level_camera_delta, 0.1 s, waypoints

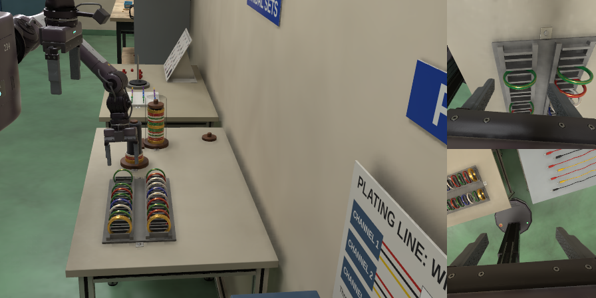R -324 310 1074, 0 100 0, -6 0 -100, 110. L -320 768 1666, 10 96 -26, 100 -10 3, 86. Base. Camera 858, 2 39 92, 100 -5 0

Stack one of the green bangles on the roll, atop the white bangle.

R500500500500500500500 L500525494486490508500 B500500500
